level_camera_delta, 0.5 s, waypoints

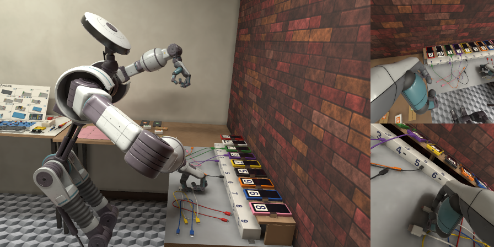R 87 705 1232, 4 100 0, 100 -4 6, 6, tips 24 40 133, 26 77 135, 8 54 93. L -28 288 1849, -33 81 -49, -90 -42 -8, 9, tips 24 -37 133, 26 -80 135, 9 -54 93. Base. Camera 707, 2 28 96, 100 -6 0

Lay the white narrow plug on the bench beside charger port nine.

R500503500500500500499t500499500i500499500m500500501 L500500500500500500499t500500500i499499500m500500500 B500500500
